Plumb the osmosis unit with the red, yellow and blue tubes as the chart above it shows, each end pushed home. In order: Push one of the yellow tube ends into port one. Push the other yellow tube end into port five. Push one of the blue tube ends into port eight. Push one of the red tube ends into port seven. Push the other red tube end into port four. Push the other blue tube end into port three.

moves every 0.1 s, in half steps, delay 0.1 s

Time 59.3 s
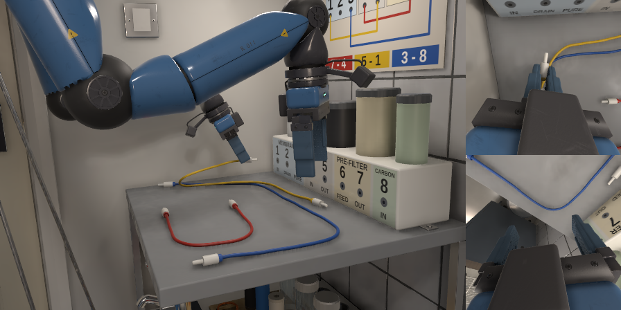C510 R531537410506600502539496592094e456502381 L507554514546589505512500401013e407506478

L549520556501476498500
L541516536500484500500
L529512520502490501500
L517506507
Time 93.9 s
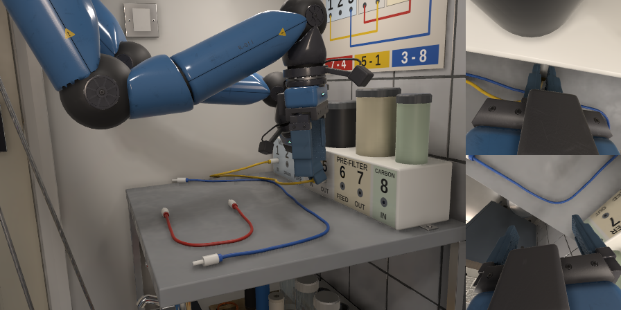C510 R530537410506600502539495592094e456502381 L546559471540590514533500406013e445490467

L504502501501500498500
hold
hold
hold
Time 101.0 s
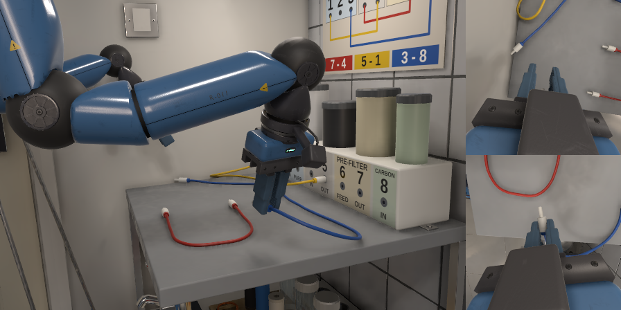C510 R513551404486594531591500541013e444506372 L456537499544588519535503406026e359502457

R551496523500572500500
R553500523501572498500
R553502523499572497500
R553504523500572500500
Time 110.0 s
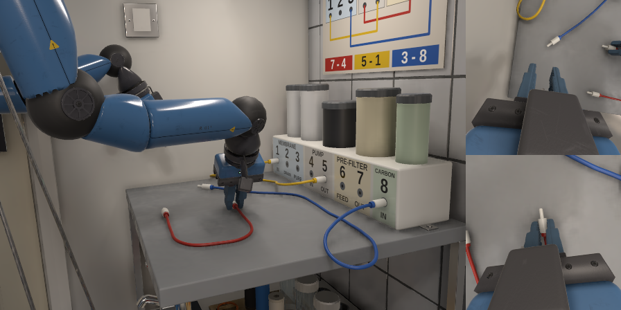C510 R497568461486587547596500528013e443505383 L456538499544588519535503406026e359502457

hold
hold
R505472497500508500500
R515442492500520500500
R533434481500538500500
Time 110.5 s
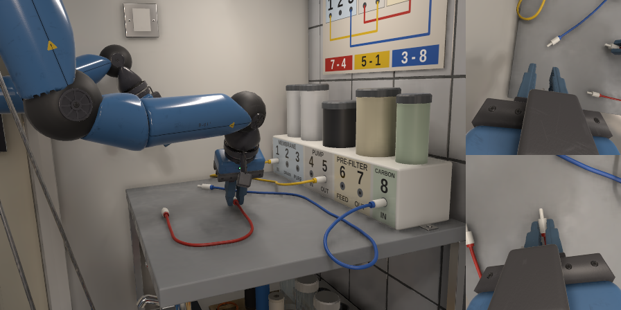C510 R498564460489587548597500524013e443506382 L456538500544588519535503406026e359502457

R549442472500554500500
R564456464502564501500
R572470460500568500500
R577482457500570500500
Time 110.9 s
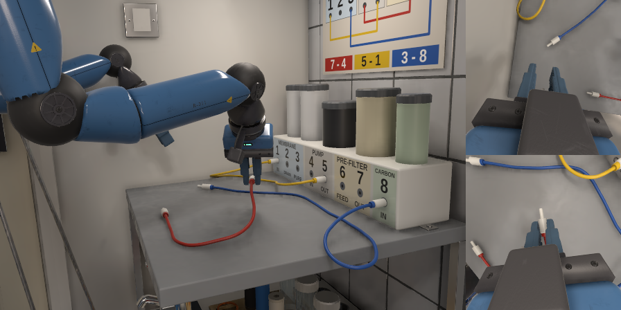C510 R511552452512587548597500475013e439507378 L456537499544588519535503406026e359502457

R579490458500572500500
R579500456500572500500
R580506454498570499500
R582514459498566499500
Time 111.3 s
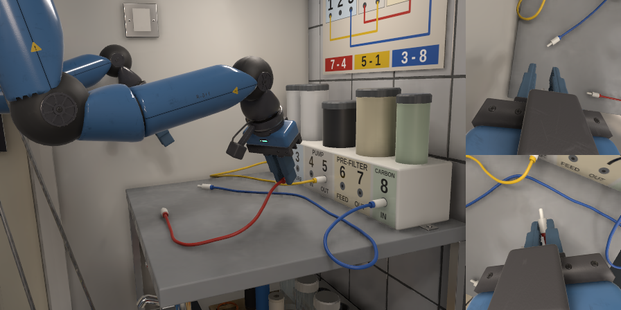C510 R527551444532587537575501433013e440507378 L456537499544588519535503406026e359502457

R586522467500562500500
R581526482500550500500
R573526496498536499500
R555520505498522499500
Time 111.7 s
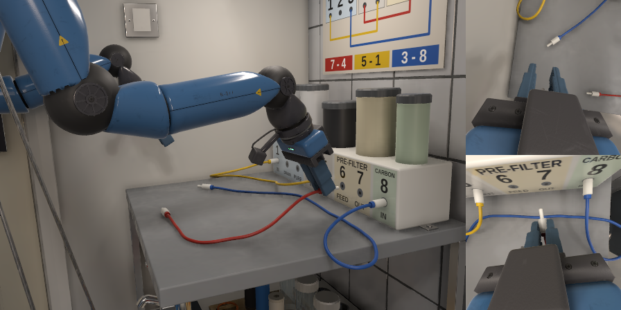C510 R545556438544587521541501409013e449504383 L456537499544588519535503406026e359502457

R537514508500512500500
R517508506
R504502501
hold
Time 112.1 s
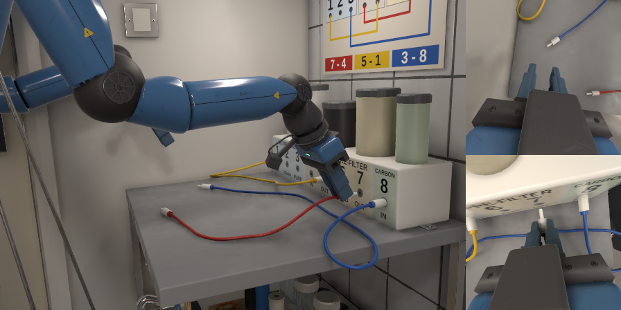C510 R552559439546587517533501406013e457501388 L456538500544588519535503406026e359502457

hold
hold
R503498503
R509498505498502499500
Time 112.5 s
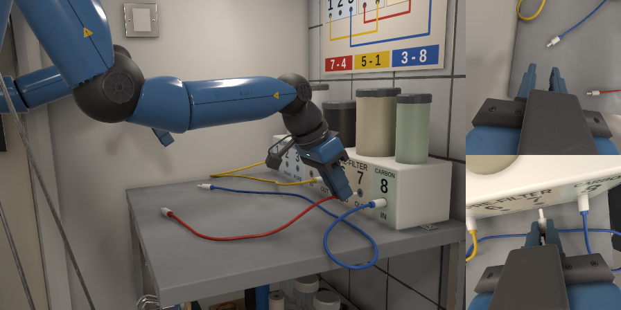C510 R552559439546587517533501406013e457501388 L456538499544588519535503406026e359502457

R511498504
R510500503
R510500503
R510500503
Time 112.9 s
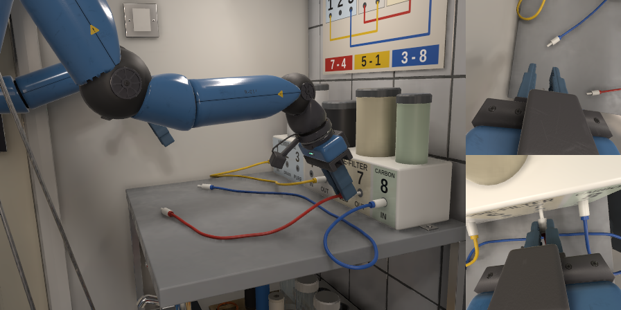C510 R554559440546587516533500405013e459500389 L456538499544588519535503406026e359502457

R511500504
R511500504
R515500505
R515500505
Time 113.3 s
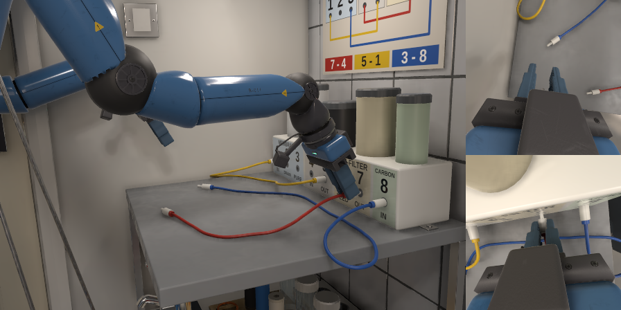C510 R556559440546588516533500405013e461499390 L456537499544588519535503406026e359502457

R515500505
R517500506
R521500507
R525500508
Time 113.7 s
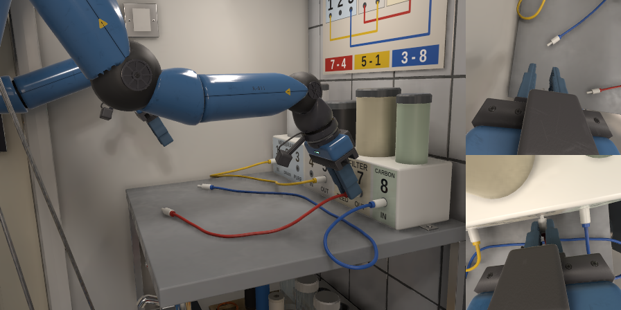C510 R557559441545588515533500405013e463497391 L456537499544588519535503406026e359502457

R527500509
R527498509
R504502501500500500500
R504500501501500496500
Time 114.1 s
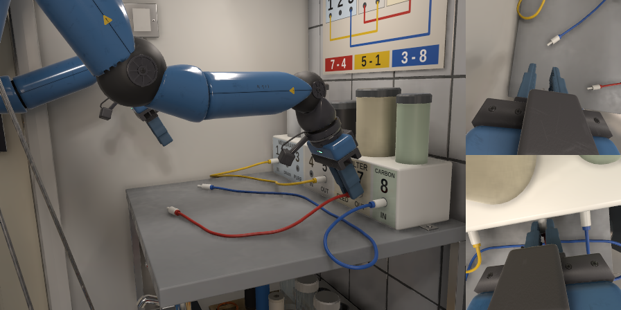C510 R557559441544589515533500406013e465496392 L455537499544588519535503406026e359502457

hold
hold
R506500502
hold
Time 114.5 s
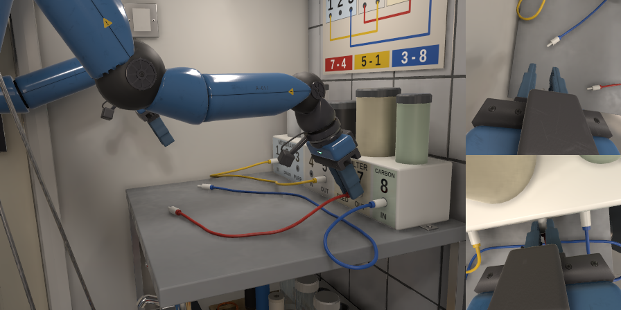C510 R558559441545588515533500406013e464497391 L456537499544588519535503406026e359502457

hold
R502498501501500496500
R498498499
hold
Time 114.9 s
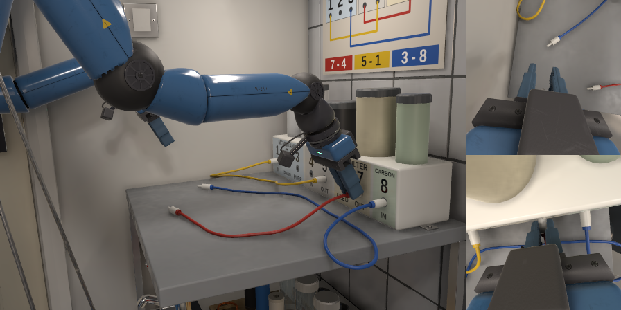C510 R558559441546588515533500406013e463497391 L456538500544588519535503406026e359502457

hold
R498498499
hold
R498498499500500500513
hold
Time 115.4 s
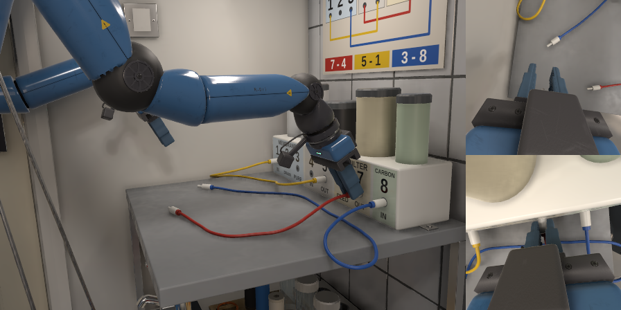C510 R558559441546587516533500406013e462498391 L456538500544588519535503406026e359502457

hold
hold
hold
hold
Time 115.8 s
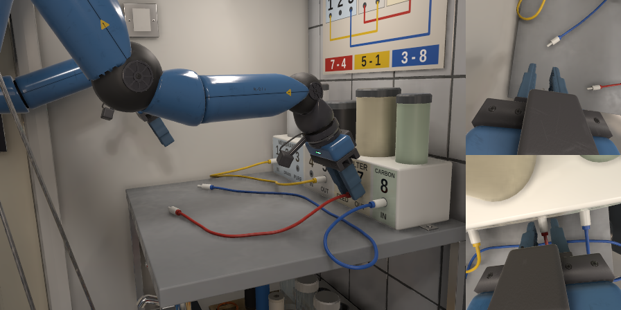C510 R557559441546587516533500406026e462498391 L456537499544588519535503406026e359502457

R496496499
R479472500500492500500
R458448501498482499500
R427446504494468498500
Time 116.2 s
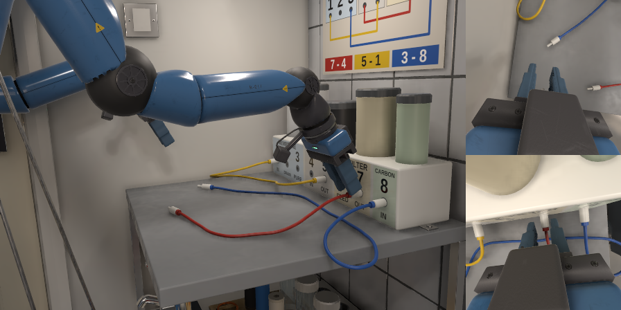C510 R554554441545587517537499407026e460499390 L457538500544588519535503406026e359502457

R403458509492452498500
R391472513490442497500
R390486515490438497500
R389494517492436498500
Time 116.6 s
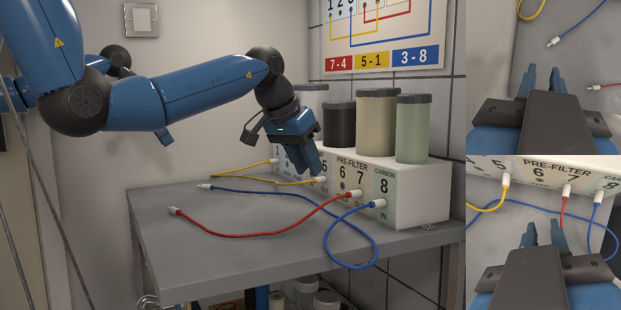C510 R530546444538588529572492431026e443506381 L456537499544588519535503406026e359502457

R389498517495434496500
R389502517497434497500
R389506517497432501500
R389508517501432504500
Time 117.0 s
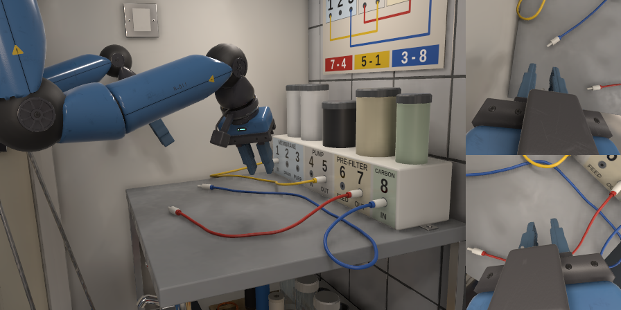C510 R509546447524588540594489468026e434508375 L456538499544588519535503406026e359502457

R389512517502430507500
R392516516501430509500
R395518514499430510500
R397522513499432510500
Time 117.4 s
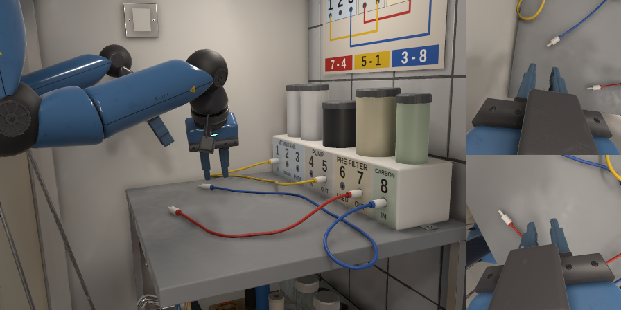C510 R486548450497589546598493519026e428508371 L456537499544588519535503406026e359502457

R405526514499438510500
R425526510498452508500
R449524507498466506500
R474514502499482504500
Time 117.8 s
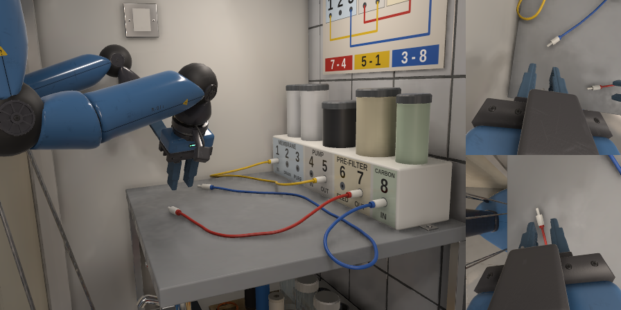C510 R467554453474589539582499557026e428508371 L456537499544588519535503406026e359502457

R492504499
hold
R500500500
R500504500
R501526503
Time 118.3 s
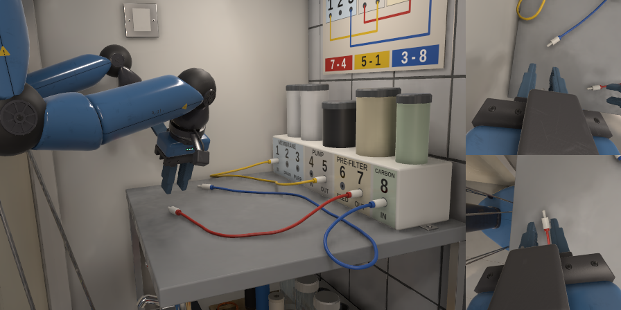C510 R465555453472588537580500561026e428508372 L456538499544588519535503406026e359502457

R501546503502500501500
R501550503
R500542500
R500530500
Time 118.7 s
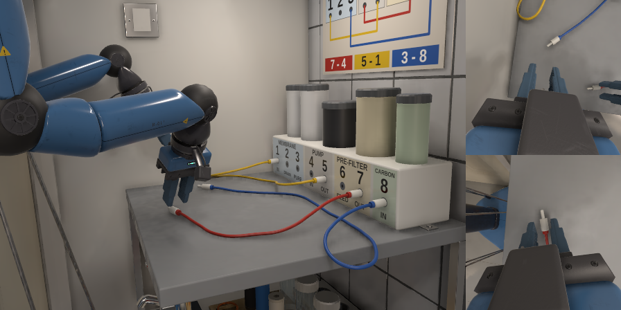C510 R465563453471588538580500561026e429508372 L456538499544588519535503406026e359502457

R500520500
R500510500
hold
R501500498500500500474
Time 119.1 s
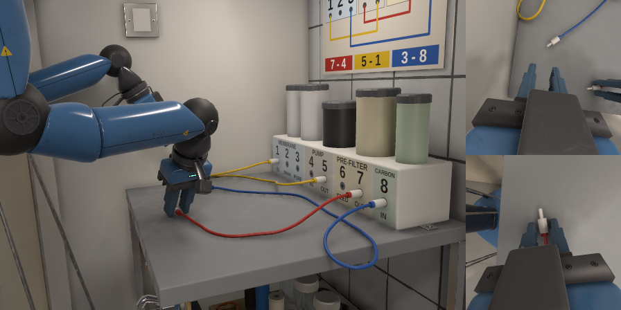C510 R465568453471588538580500561026e429508372 L456538499544588519535503406026e359502457

hold
hold
hold
hold
hold
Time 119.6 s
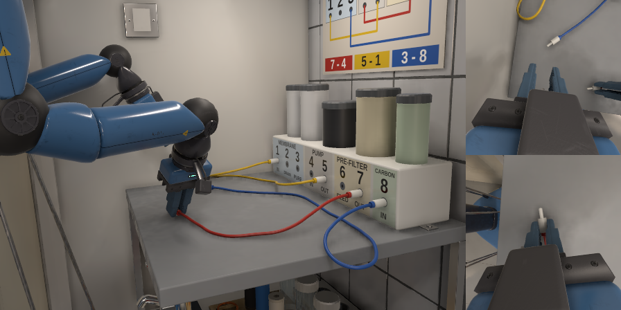C510 R465568453471588538580500561013e429508372 L456537499544588519535503406026e359502457

hold
hold
R505474504500508500500
R514448509500518500500
R531442514500534500500
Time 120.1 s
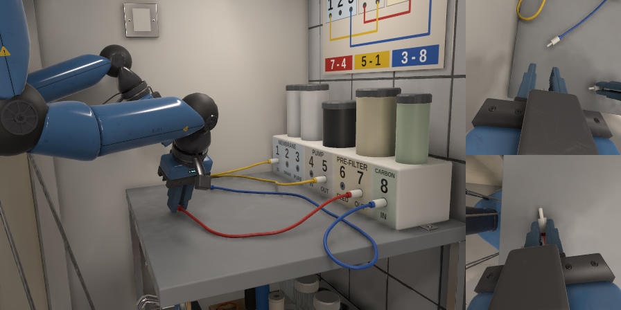C510 R467563454474588540583500555013e428508372 L456538499544588519535503406026e359502457

R550446522500550500500
R562456530500560500500
R571470533500564500500
R575480535500566500500
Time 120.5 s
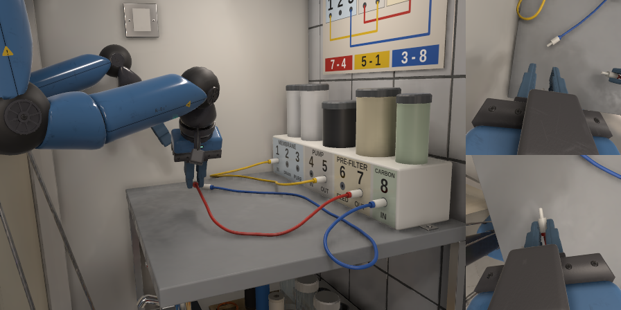C510 R480553460493588547599500515013e430508374 L456537499544588519535503406026e359502457

R575484535500566500500
R575488535501566498500
R575494535501566498500
R577498535500566500500
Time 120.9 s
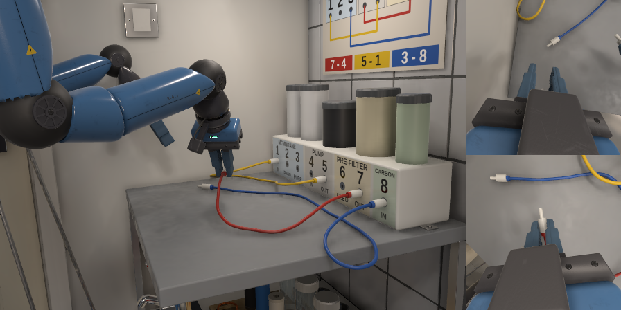C510 R495551467514588546596500471013e434507378 L456537499544588519535503406026e359502457

R579502536500566500500
R581508536500564500500
R583512537500562500500
R583516535500558500500
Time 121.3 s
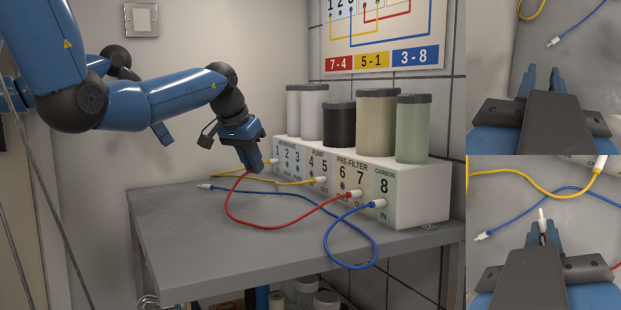C510 R513552475533588534571501429013e442504390 L456537499544588519535503406026e359502457

R582520533501554498500
R572520530501542498500
R560520523500530500500
R546516515500520500500
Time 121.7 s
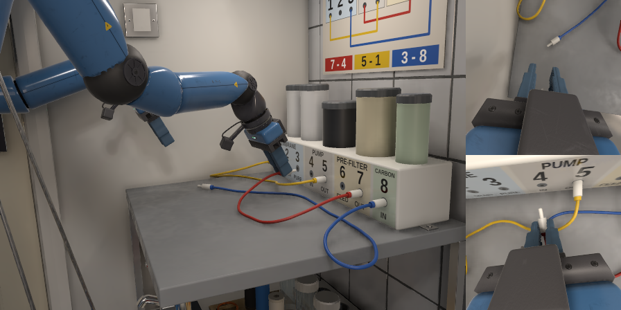C510 R530556482544587520541501409013e454496406 L456538500544588519535503406026e359502457

R532512510500512500500
R515508505
hold
hold
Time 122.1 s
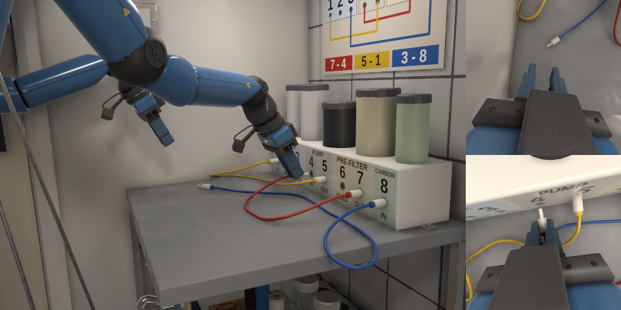C510 R536559484545588517533501406013e461489413 L456538500544588519535503406026e359502457

hold
R500500500
R506500502497502501500
R510498503
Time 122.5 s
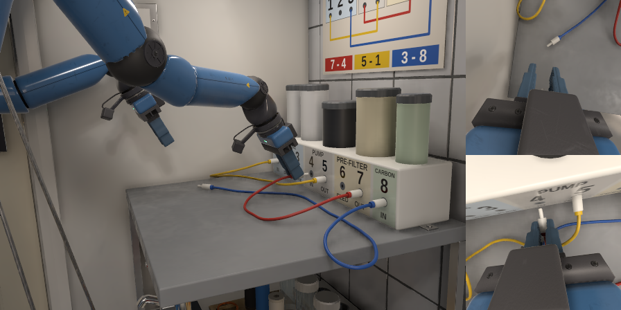C510 R536559484545588517533501406013e461489413 L456538499544588519535503406026e359502457

R511498504
R510500503
R510500503
R511498504
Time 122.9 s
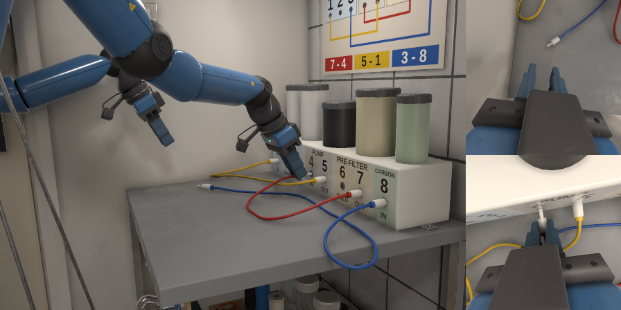C510 R538559485545588515533500406013e463486416 L456537499544588519535503406026e359502457

R513500504
R513500504
R515500505
R515500505
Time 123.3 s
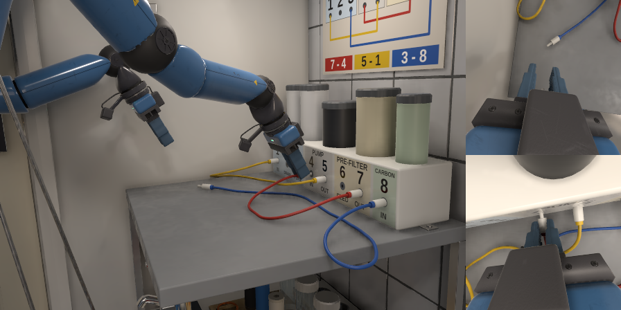C510 R540559485545588515533500406013e465484417 L456537499544588519535503406026e359502457

R515500505
R519500506
R521500507
R525500508
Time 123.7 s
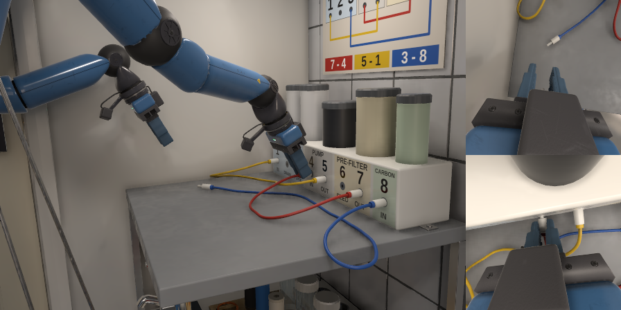C510 R541559486544589515533500406013e467481419 L456537499544588519535503406026e359502457

R523500507
R504502501501500498500
hold
hold
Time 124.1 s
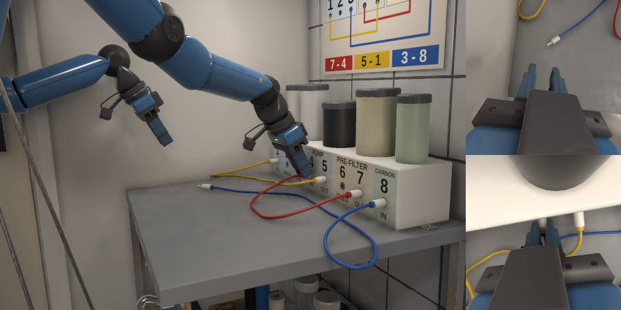C510 R542559486544589515533499406013e468480419 L456537499544588519535503406026e359502457

hold
hold
hold
R502500501501500498500
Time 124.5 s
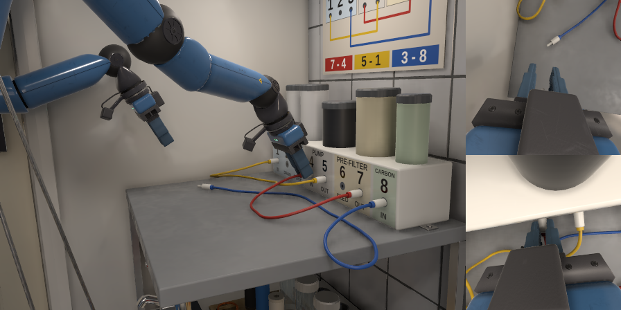C510 R542559486544589515533499406013e468480419 L456537499544588519535503406026e359502457

R498500499
hold
hold
hold
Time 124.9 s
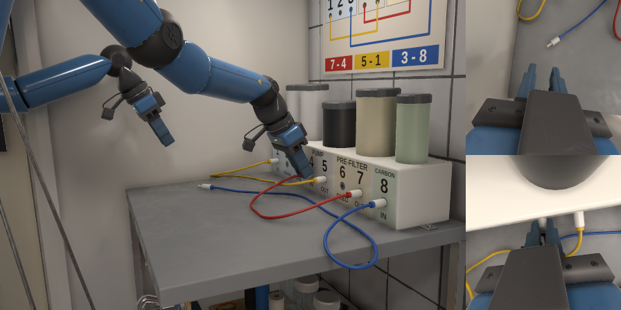C510 R542559486545588515533499406013e467482418 L457538499544588519535503406026e359502457

hold
R498500499500500500513
hold
hold
hold
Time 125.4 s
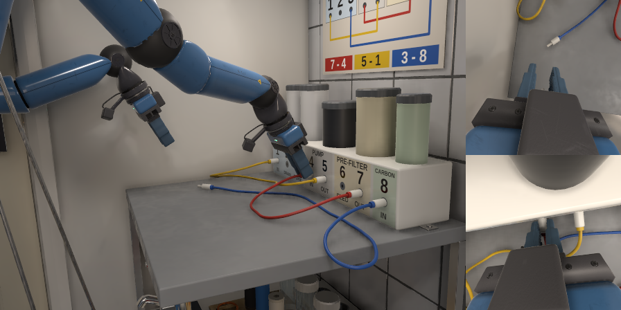C510 R542559486545588515533499406013e467481419 L456538499544588519535503406026e359502457

hold
hold
R499496497 L503500503498498499500
R489480482 L527496515490490497500
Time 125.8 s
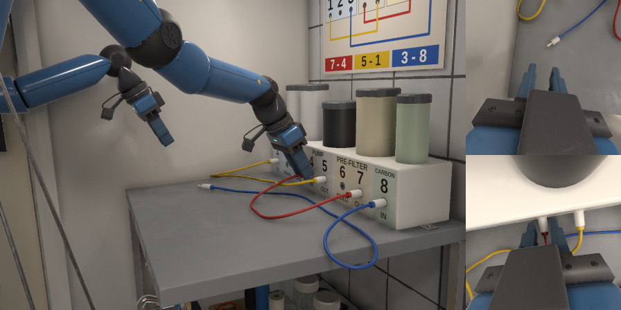C510 R541559486545588515533499406026e467482418 L456538499544588519535503406026e359502457

R479460468 L550492529481482494500
R470456450 L563496533477468493500
R461462431503500499500 L567502528475450492500
R455468416 L565506521475436492500
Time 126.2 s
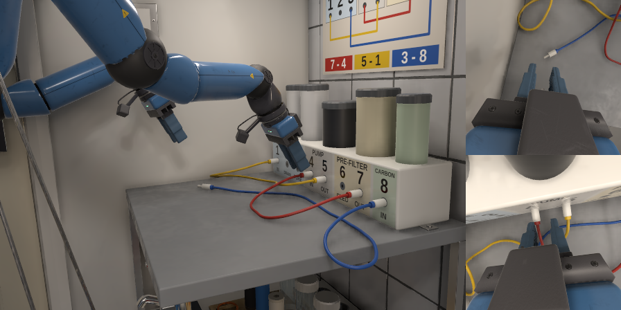C510 R536551477545588516533500406026e456495405 L468537506545588515553488416026e374507463

R448470406 L558512510478422491500
R447474397 L550518501482414492500
R446480392 L539520496485410495500
R446482392 L530522493488406498500
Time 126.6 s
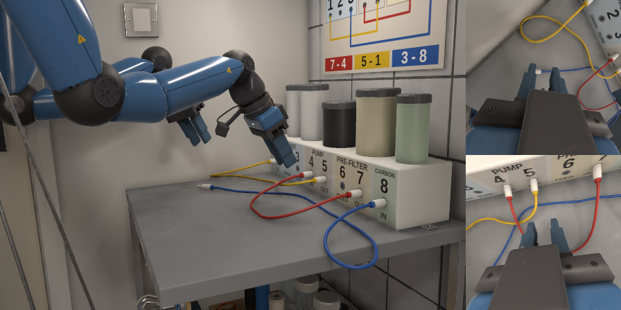C510 R524545456545588517533501406026e442505386 L480540507537589526589473463026e386508469

R446484392 L516524488491406503500
R446486392500500500500 L505524485493408508500
R444488392 L495526482493408515500
R444490392 L488526479492410518500
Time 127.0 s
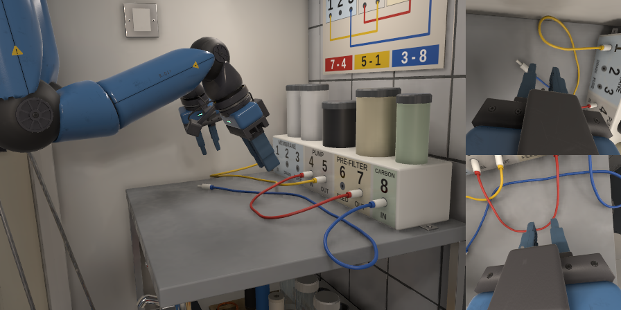C510 R514541436545588517533501406026e430508373 L483545505514592538594476524026e397508472

R446490392500500500500 L487530481488414519500
R446490392 L490532484486422517500
R449492397 L495530488488438511500
R453494405 L500526494492458506500
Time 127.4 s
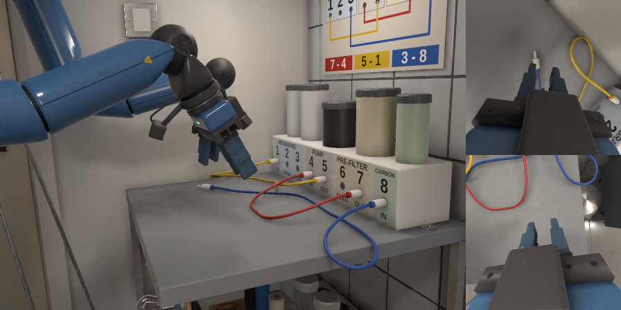C510 R502539412545587518534502406026e411507359 L481552501479594528562491578026e414505474

R461494425 L499514497495480503500
R473496447
R487498475500500500500 L500500500
R498500493
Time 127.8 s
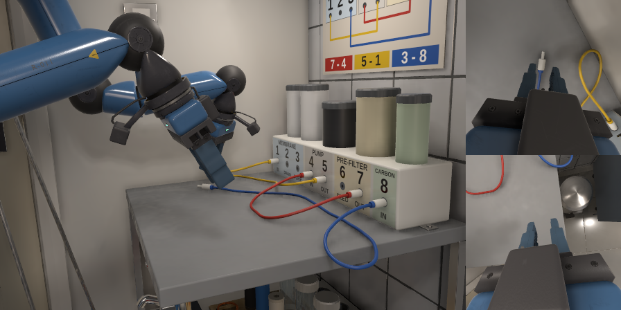C510 R493538395545587518534501406026e394502356 L480555500471594519546496589026e419503475

hold
hold
hold
hold
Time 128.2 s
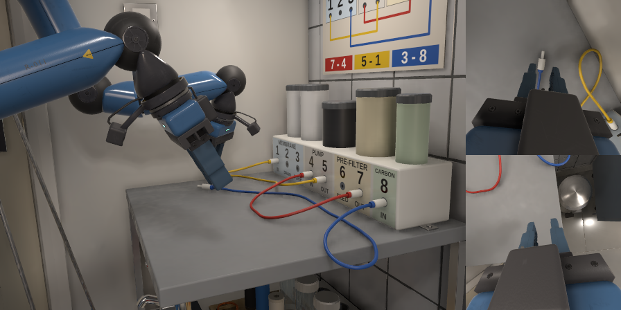C510 R493538395545587518534502406026e393501356 L481556500471594519546496589026e419503475

R498500499
R498500499
hold
hold
